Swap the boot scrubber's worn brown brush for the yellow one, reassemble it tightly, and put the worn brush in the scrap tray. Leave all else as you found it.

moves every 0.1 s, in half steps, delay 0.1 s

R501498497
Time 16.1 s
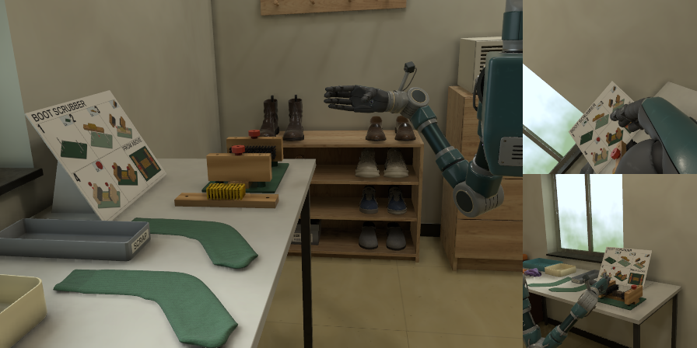C516 R557544595432494427428487568096t515488623i521606624m504606625r487607622l472604602e639609563

R501494497
R501480497e501482502
R501462497e501464502
R502448496e499452503
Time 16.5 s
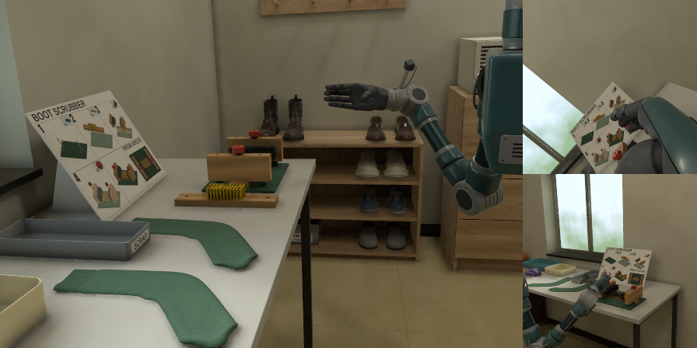C516 R557541595432494427428487568096t515488623i521606624m504606625r487607622l472604602e639608564

R501446497e499452505
R501450497e499454503
R501460497e501458497
R501476497e501468490
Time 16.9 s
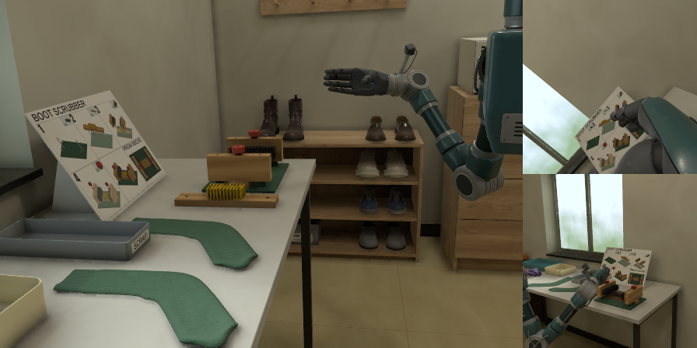C516 R557531595432494427428487568096t515488623i521606624m504606625r487607622l472604602e639598564

hold
hold
hold
hold
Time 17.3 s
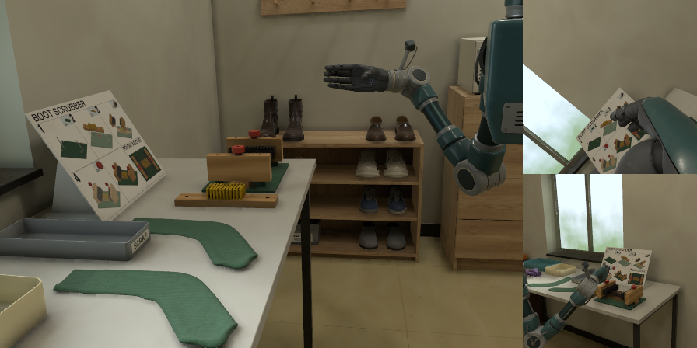C516 R557529595432494427428487568096t515488623i521606624m504606625r487607622l472604602e639594563

hold
B502502501
B506508503
B514516506
B522526509
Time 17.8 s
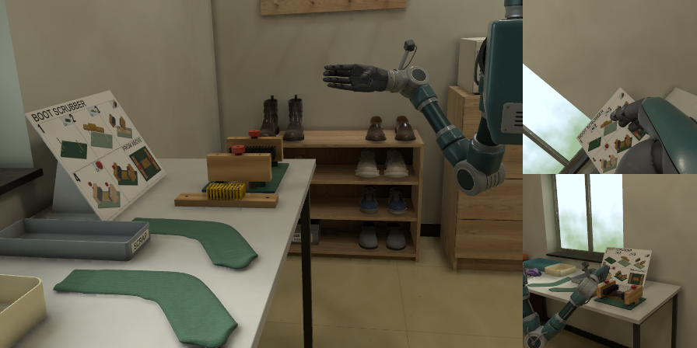C516 R556529594432494427428487568096t515488623i521606624m504606625r487607622l472604602e638594562

B529534511
B534541514
B538546516
B541550518
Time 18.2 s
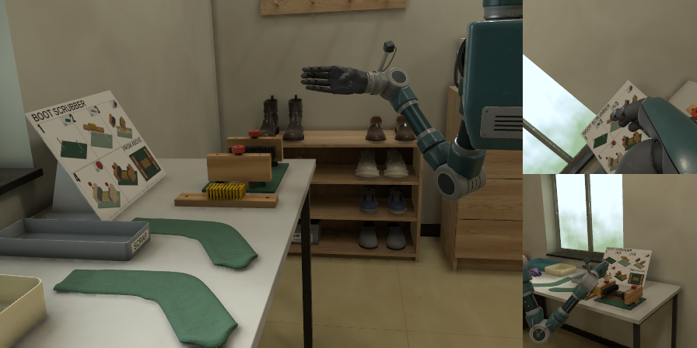C516 R538529584434494425426487566096t515488623i521606624m504606625r487607622l472604602e621594555

B543553518
B545554518
B544554518
B542551518
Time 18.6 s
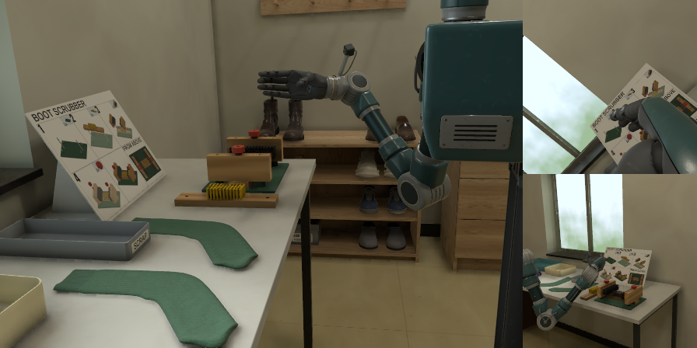C516 R508529565438494422423487562096t515488623i521606624m504606625r487607622l472604602e593594540

B539548517
B536542515
B531536513
B524529510
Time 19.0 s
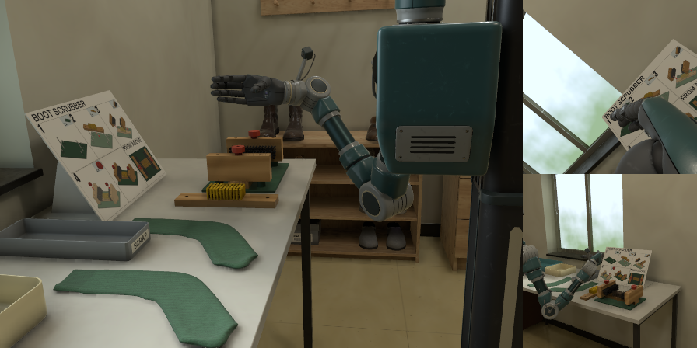C516 R481529546442494419420487558096t515488623i521606624m504606625r487607622l472604602e567594525

B517521507
B510512504
hold
hold
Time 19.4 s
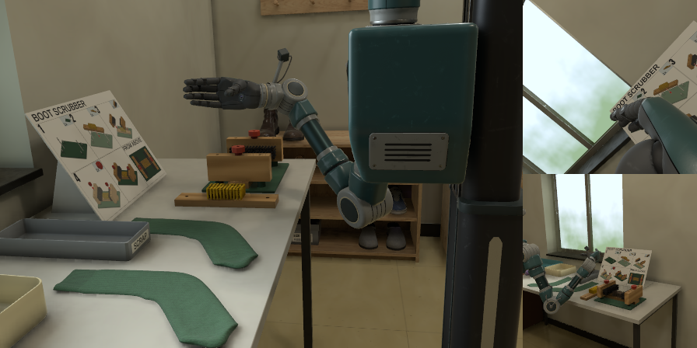C516 R469529536444494417418487556096t515488623i521606624m504606625r487607622l472604602e555594518

hold
hold
R499498494
hold
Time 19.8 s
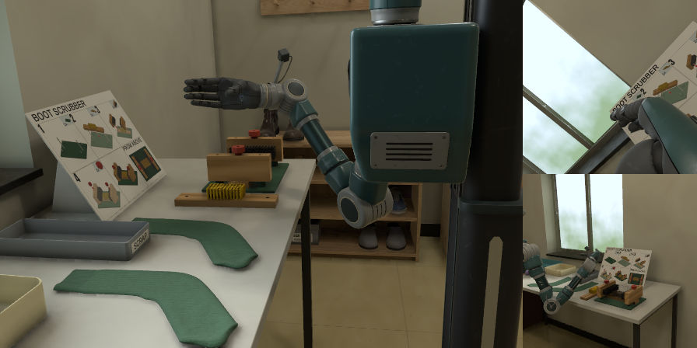C516 R469529537444494417418487556096t515488623i521606624m504606625r487607622l472604602e555594518

hold
hold
R504500502511498498500t500504501i500496501m500496500r500496500l500497502
R506500506524494498500t500510501i500490501m500490500r500490500l500493504
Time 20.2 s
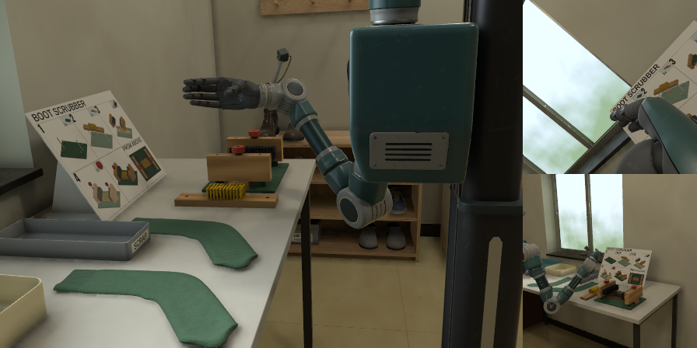C516 R469529537444494417418487556096t515488623i521606624m504606625r487607622l472604602e555594518

R508502514539492496500t500511501i500488501m500488500r500488500l500491504
R510502517548490495500t500513500i500488500m500488500r500488500l501491504
R513502518558488492500t500512500i500489500m500488500r500488500l501492503
R513504518564486490500t500512500i500489500m500488500r500488500l500491502
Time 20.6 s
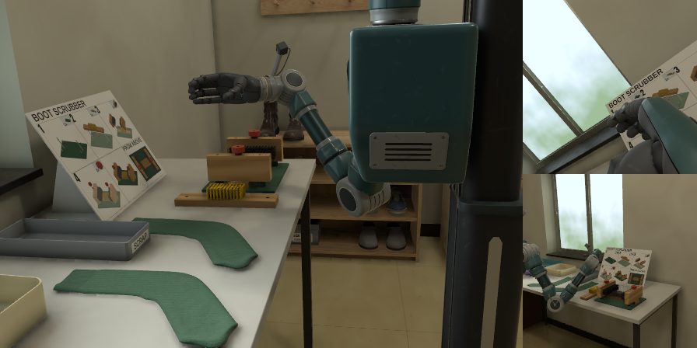C516 R471530539449516416415477547078t515500624i521593626m504594625r488594622l472595607e556589528

R513506518567486491500t500512500i500489500m500488500r500488500l500491501
R513506518567486491500t500505500i500496500m500495500r500495500l500493501
R513506518567486491500t500503500i500496500m500495500r500496500l500494500
R513506518567486491500t500501500m500499500
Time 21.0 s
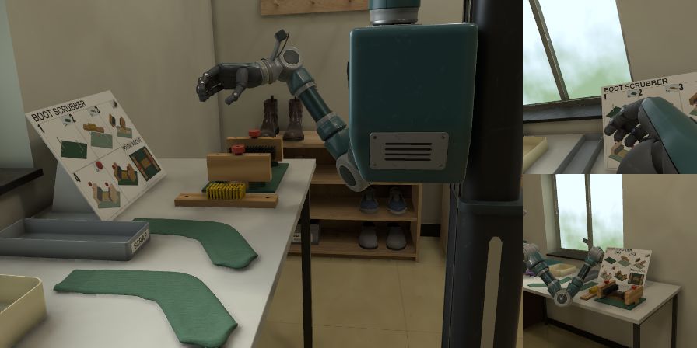C516 R473533544459556428409466524051t515514624i521580626m504580625r488580622l473584609e559578543

R514506515567486491500t501512499i500492499m500496499
R514508515567486491500t499500500i500499500m500499500
R514510513567484491500t500510499i500495500m500496500
R514512513565484492500t499496500i500503500m500500501
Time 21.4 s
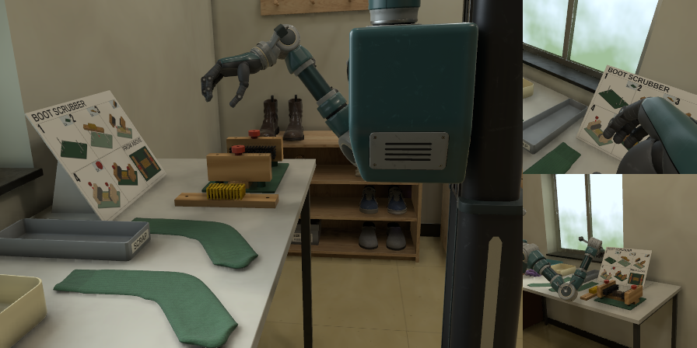C516 R476536550470586459406466498041t516520624i521575625m504577625r488579622l473580609e562566553

R514512513565486492500t500497500i500502500m500501500
R513512514562488491500
R511510510552490493500
R508508507539492496500
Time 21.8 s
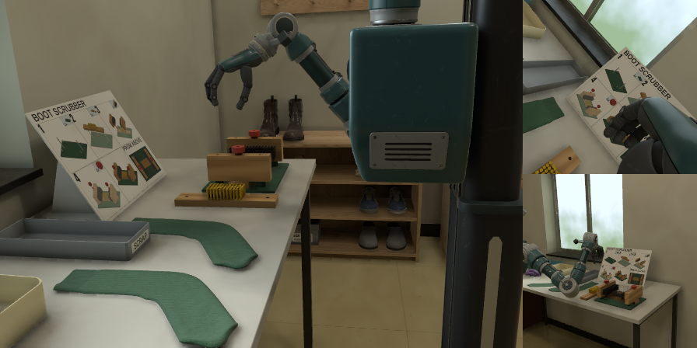C516 R479540554478598500405479475046t515517624i521577625m504578625r488579622l473580609e566557558

R506504503529494497500
R505502501521494497500
R504502500
hold
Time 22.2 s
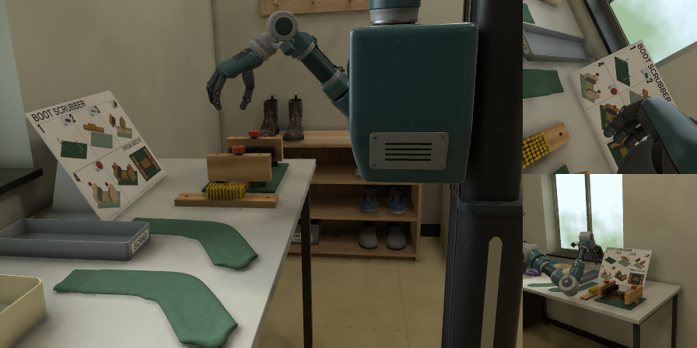C516 R481541557481596521407489466047t515516624i521578625m504578625r488579622l473580609e568554560

hold
hold
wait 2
R501496495
hold
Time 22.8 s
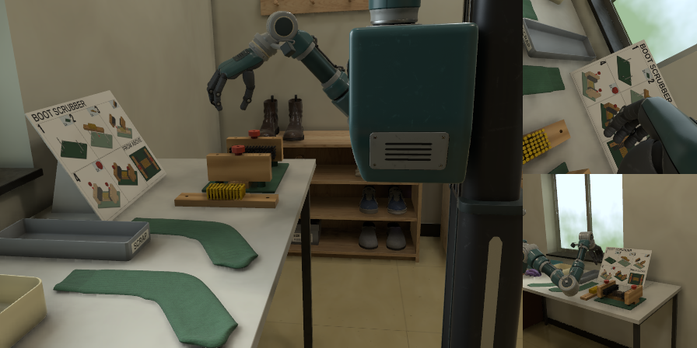C516 R481541557481596522407490466047t515516624i521578625m504578625r488579622l473580609e568554560

hold
hold
R501504506497512499500
R502512515492526498500
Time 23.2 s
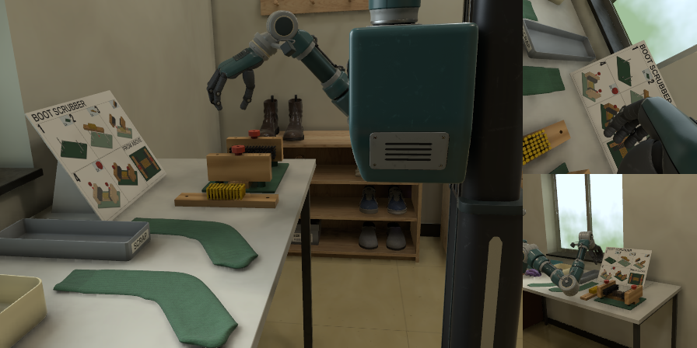C516 R481541557481596522406489466047t515516624i521578625m504578625r488579622l473580609e568554560

R503520526486544496500
R503526533481556495500
R502530538478564494500
R501532541478566494500
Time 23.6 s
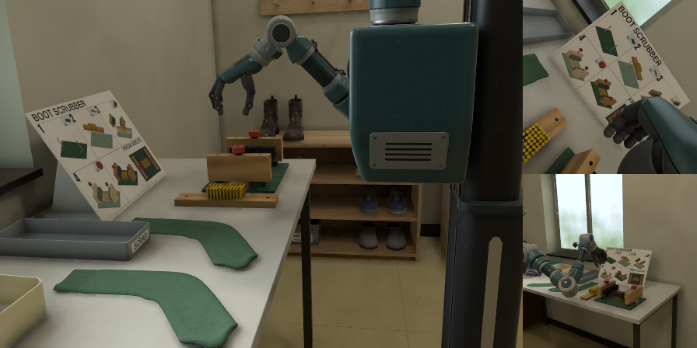C516 R482546563491598515400491500047t515516624i521578625m504578625r488579622l473580609e569556559

R503530540480562493500
R504526535481556495500
R502518524486542496500
R502512515492526498500
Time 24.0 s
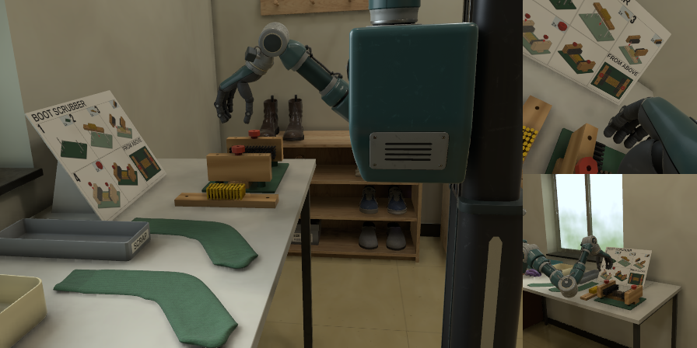C516 R482552571499600503409498542047t515516624i521578625m504578625r488579622l473580609e569556559

R501504506497512499500
hold
hold
hold
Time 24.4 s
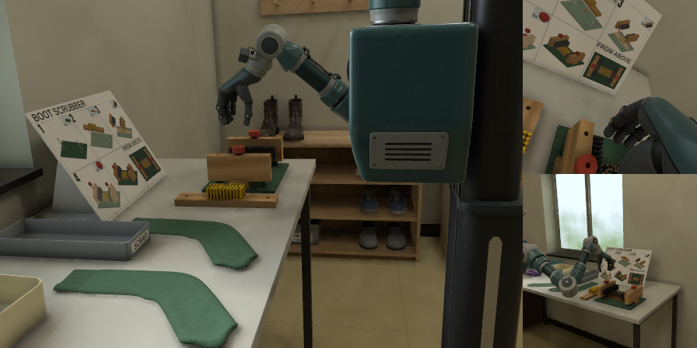C516 R482553572500600500413500550047t515516624i521578625m504578625r488579622l473580609e569556559

R502502499500512500500
R503506501500528500500
R504512502500544500500
R504516502500556500500e498484508
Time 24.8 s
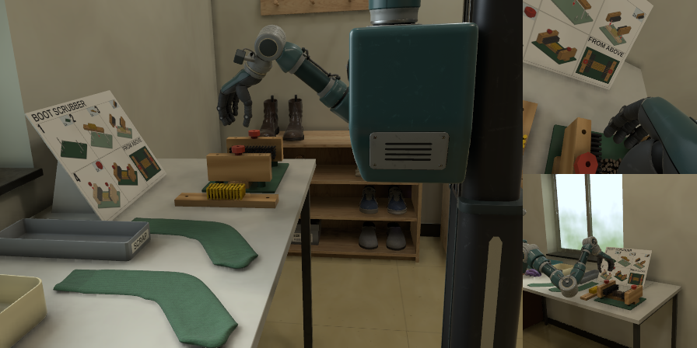C516 R483554573500600500420500560047t515516624i521578625m504578625r488579622l473580609e568556559

R502516503500564500500e509450523
R502516503500566500500e513416534
R502516503499562498500e510402536
R502516503498554501500e498400529
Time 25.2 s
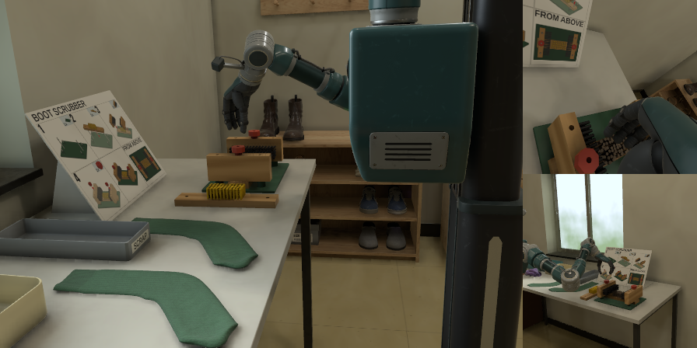C516 R483558574500600500455500589047t515516624i521578625m504578625r488579622l473580609e569546563

R504510502498542501500e494432517
R503506501498528501500e493464508
R502502499500514500500
hold
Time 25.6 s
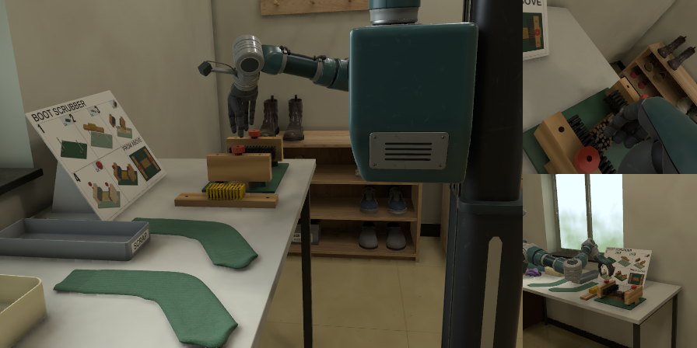C516 R484561575500600500480500598047t515516624i521578625m504578625r488579622l473580609e568531567

hold
hold
R498518497500502500500
R496538498
R496548498e505510497
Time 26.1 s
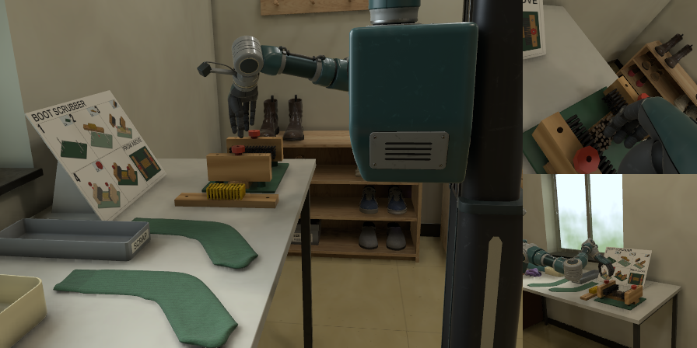C516 R484562575500600500481500598047t515516624i521578625m504578625r488579622l473580609e568532567

R499540498t500503500i500497500m500497500r500497500l500496500
R501526497t500505500i500495500m500495500r500495500l500494500
R501512497i500495500m500495500r500495500l500494500
Rt500504500i500495500m500495500r500495500l500494500
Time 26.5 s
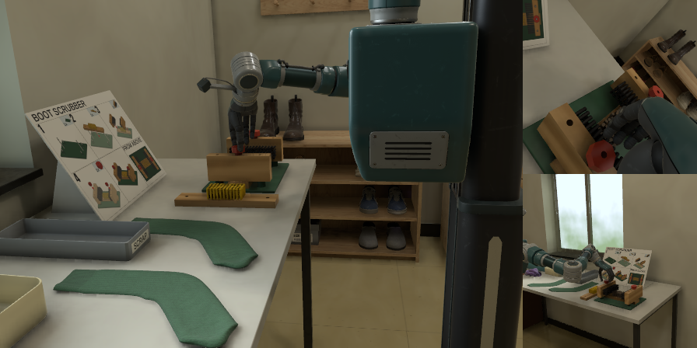C516 R483570575500600500481500598042t515518624i521575625m504576625r488576622l472577609e569534567

Rt500504500i500495500m500495500r500495500l500495500
Ri500495500m500495500r500495500l500495500
Rt500504500i500498500m500495500r500495500l500495500
Rt500504500i500500499m500495500r500495500l500495500
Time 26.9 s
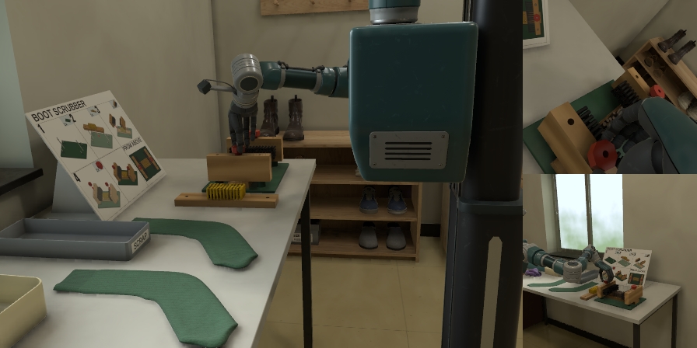C516 R483571575500600500481500598032t515523624i521570626m504569625r488570622l472570609e569534567

Rt500501500m500495500r500495500l500495500
Rt500506499i500495499m500499499r500495500l500498500
Rt501519495i500487498m500496498r500497500
Rt502525492i499485497m500494497
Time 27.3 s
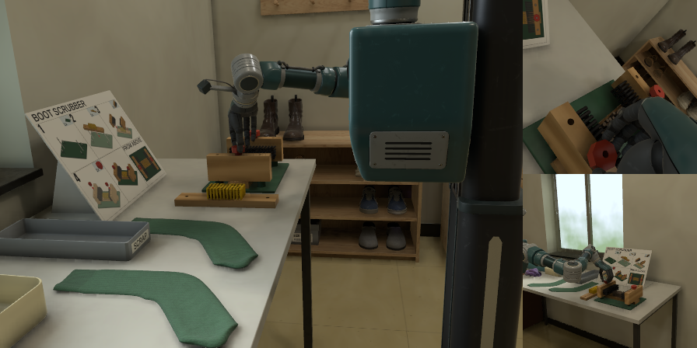C516 R483571575500600500481500598029t515524624i521570625m504567626r488564622l472564609e569534567

R498500497500496500500
R498498497500478500500i499484496m500492498r500499500l500499500e520512495
R499498498498458501500t503526491i500483495m501492497e537526488
R498500497498434501500t504529490i500481495m501491497
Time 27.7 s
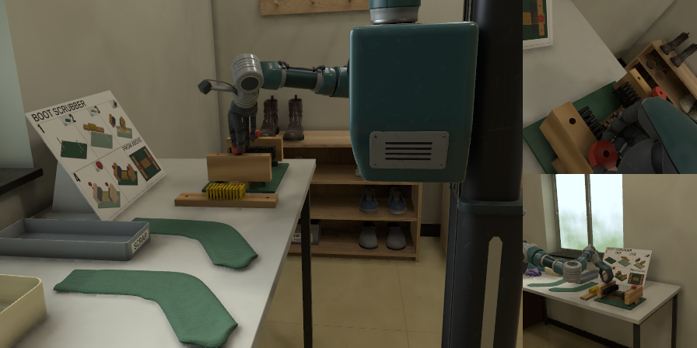C516 R483571575500600500476500597026t514527624i520569625m503566625r488562622l472565609e570534566

R500498496500412500500t505532487i499479493m501490496
R501498497501398502500t506533487
R501498497501392502500
R501498497501392502500
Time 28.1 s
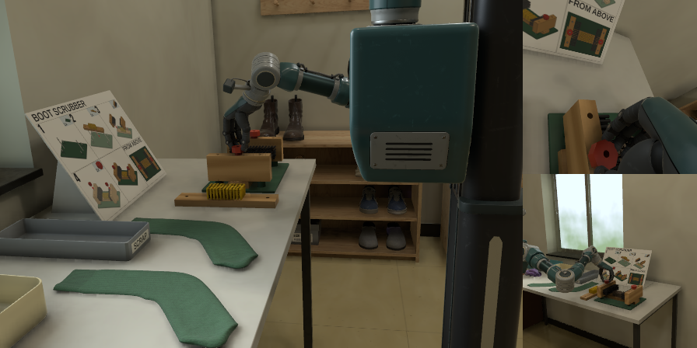C516 R483571575501600499427501568025t514527624i520569625m504566625r488562622l472564609e580546561

R501498497501392502500
R501498497501390502500
R500498496500388500500
R500498496500394500500t503520494i500487497m501494498
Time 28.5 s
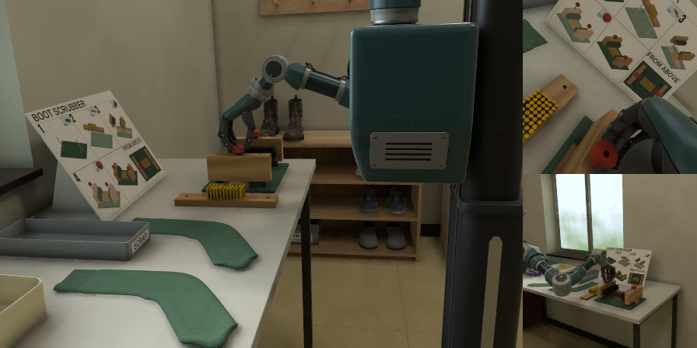C516 R483571575500600500400500498025t514527624i520569625m504566625r488562622l472564609e582547560

R500498496501412502500t500504500i500498500m500499500
R501498495501436502500t500499500i500501500m500501500r500501500l500501500
R501498495500466500500t500499500i500502500m500502500r500502500l500502500
Rt500500499i500503500m500503500r500503500l500503500
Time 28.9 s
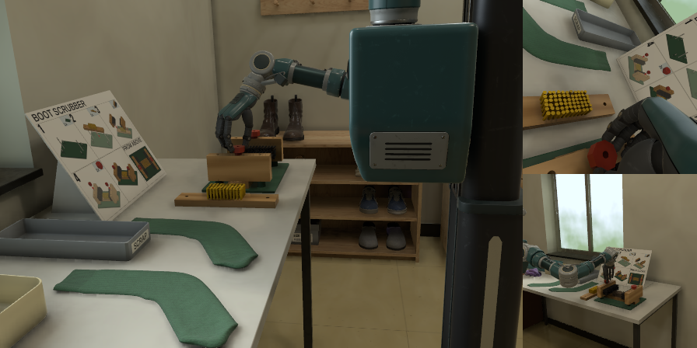C516 R483571575500600500420500439028t514524625i520569626m503566625r488562622l472564609e575537565

Rt500500499i500503500m500503500r500503500l500503500
Rt500494499i500507500m500507500r500510500l500511500
Rt501490500i500508500m500509500r500511500l500513500
Rt501492500i500505500r500511500
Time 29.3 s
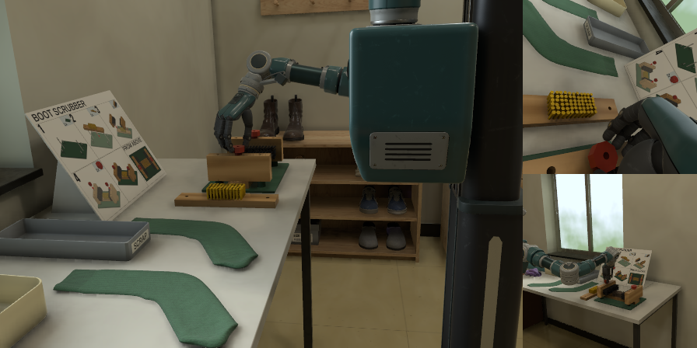C516 R483571575500600500424500436035t514522624i520574626m503571625r488567622l472569609e574535566

Rt501497501i501501500r500507500l500506500
hold
hold
R485500495t500501500
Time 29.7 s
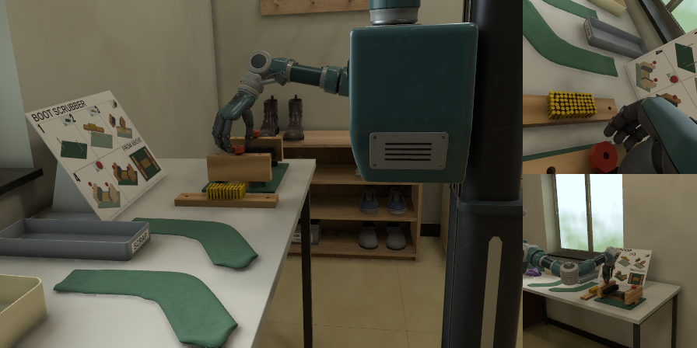C516 R483571575500600500423500436048t515515625i521578626m503578625r488578622l472580609e574535566

R468500493
R461498497
R464498498
R467498487t499506500
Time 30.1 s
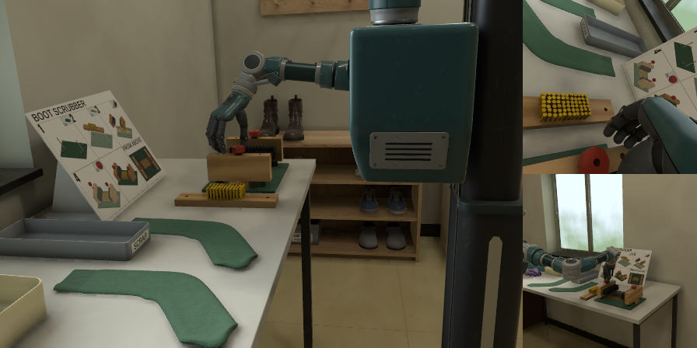C516 R478571575501600500423500436052t516511625i521578626m503578625r488578622l472581609e571529567

R477498472
R493498460t501508500e503494501
R509498456t504508500e524468502
R523500461t508508500e533460501
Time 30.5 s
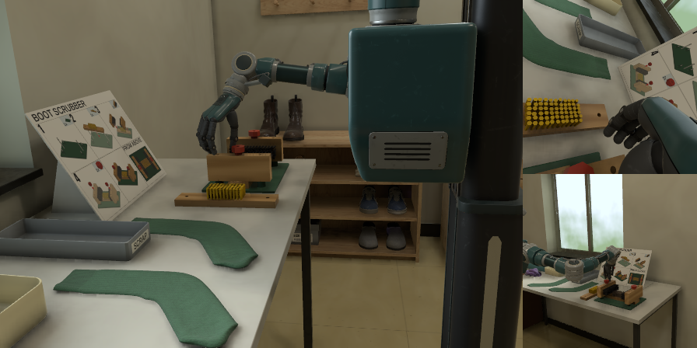C516 R473571571500600500423500436050t508513624i521578626m503578625r488578622l472581609e567531568

R531500466t513504500e533486497
R535500480t514496501e528518493
R537502499t509492501e523546489
R531502517t502493501e519542489
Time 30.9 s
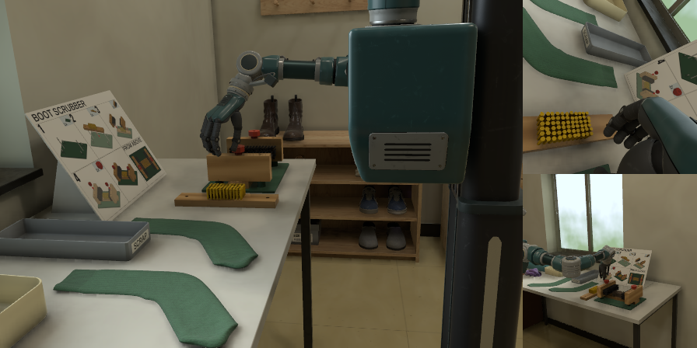C516 R477570565500600500424500435039t517523624i521578626m503578625r488578622l472581609e573528567

R519500528t498493501e509516495
R503498533t496496500
R487498533t494496500
R475498529t492498500e472386519
